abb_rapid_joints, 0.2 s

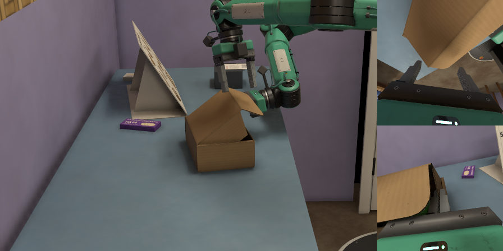R joints 64 34 -104 109 -24 -82 111, 644 -119 98, 99 -2 -17, -3 -100 -7, 2. L joints 99 8 -103 73 97 -101 -2, 631 36 220, -9 34 -94, -91 -40 -6, 86. Torso joints 633. Base. Camera 987 1602 727, -12 -92 -36, -99 15 -4
T_ROB_R: MoveAbsJ [64.1,34.0,-103.9,109.2,-23.7,-81.5,110.9], vmax, fine, tool0;
T_ROB_R: g_MoveTo 2.2;
T_ROB_L: MoveAbsJ [98.8,7.8,-103.1,73.4,97.4,-101.4,-1.9], vmax, fine, tool0;
T_ROB_L: g_MoveTo 85.7;
Set_torso [633.4];
Set_base [0.0,0.0,0.0];

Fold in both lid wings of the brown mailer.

T_ROB_R: MoveAbsJ [64.2,34.2,-103.9,109.5,-23.7,-81.1,111.0], vmax, fine, tool0;
T_ROB_R: g_MoveTo 24.2;
T_ROB_L: MoveAbsJ [92.3,6.9,-95.5,62.0,104.5,-100.7,-26.9], vmax, fine, tool0;
T_ROB_L: g_MoveTo 92.7;
